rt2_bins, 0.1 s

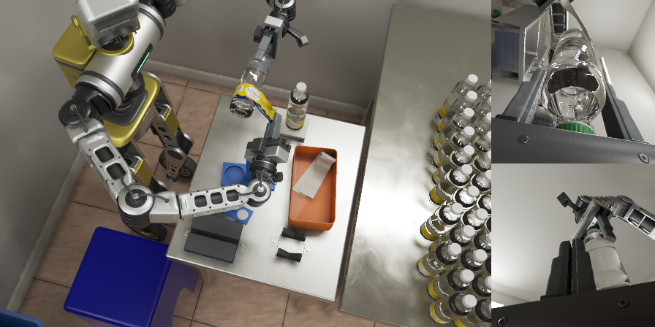R 514 -29 331, -14 98 10, -76 -4 -65, 1. L 422 81 379, 1 -100 -1, 0 -1 100, 58. Base. Camera 678 -643 1393, -16 40 -90, 93 37 0

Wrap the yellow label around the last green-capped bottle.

0 124 128 126 127 140 128 255 128 128 128 128 128 128 145 128 128 128
